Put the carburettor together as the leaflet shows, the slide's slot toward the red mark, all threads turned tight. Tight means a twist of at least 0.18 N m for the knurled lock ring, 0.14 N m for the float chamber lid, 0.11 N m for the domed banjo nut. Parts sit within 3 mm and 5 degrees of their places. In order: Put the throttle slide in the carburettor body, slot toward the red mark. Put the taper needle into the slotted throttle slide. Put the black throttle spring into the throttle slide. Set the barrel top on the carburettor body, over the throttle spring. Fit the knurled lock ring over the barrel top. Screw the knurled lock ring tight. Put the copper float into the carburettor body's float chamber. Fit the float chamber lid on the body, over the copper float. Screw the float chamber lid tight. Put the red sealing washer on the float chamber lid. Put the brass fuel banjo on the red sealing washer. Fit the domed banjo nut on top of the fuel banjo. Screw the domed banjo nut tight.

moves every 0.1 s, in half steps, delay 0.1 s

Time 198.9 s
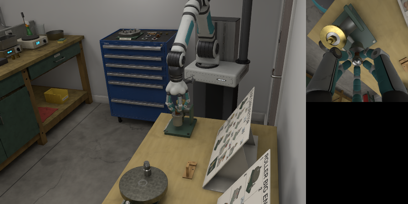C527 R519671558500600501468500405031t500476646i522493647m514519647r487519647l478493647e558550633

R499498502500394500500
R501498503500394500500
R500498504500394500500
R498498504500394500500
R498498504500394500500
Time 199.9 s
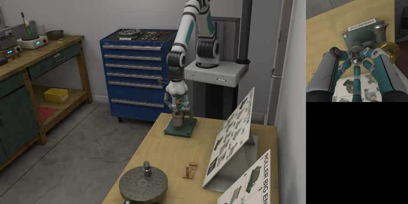C527 R519671558499600500600501507031t500476646i522493647m514519647r487519647l478493647e558550633

R498498504500394500500
R501498503498398499500
R501498503498434499500
R498498504500474500500
hold
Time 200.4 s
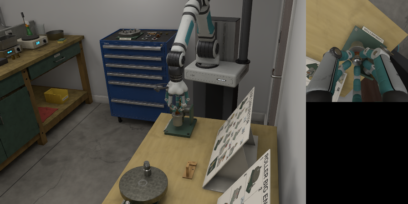C527 R519671558500600499566500575031t500476646i522493647m514519647r487519647l478493647e558550634

hold
Rt500501500i499500500m499499500r501499500l502500500
Rt500505500i495502500m497496500r503496500l505502500
Rl506502500
Rt500505500i495502500m497496500r503496500
Rt500501500i498500499m499498499r501498499l503501499
Rt500503498i494502497m496495497r504494497l507502496
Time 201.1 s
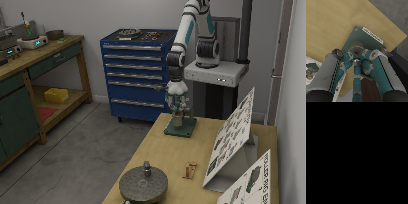C527 R519671558500600500566500576022t500481647i518494647m511515647r489516647l482494648e558550633

R501498503500504500500t500505497i492502495m495493495r505492495l509503494
R501498503500540500500t500505497
R499498502500580500500r504494496
R499498502500600500500t500505497r504494496
R498496504500606500500t500506497i491503495m494494495r505492495l510503495
